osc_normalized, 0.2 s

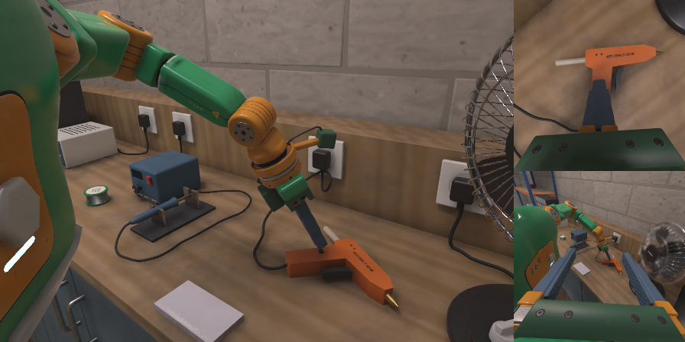R 278 -65 404, -2 98 -20, 100 2 -3, 80. L 358 373 55, 43 7 -90, 19 -98 2, 0. Camera 233 -115 381, 6 92 -38, 100 -8 -5

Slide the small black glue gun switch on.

[0.000, 0.000, 0.000, 0.000, 0.000, 0.000, -1.00, 0.003, 0.001, -0.058, 0.000, 0.000, 0.000, 1.00]
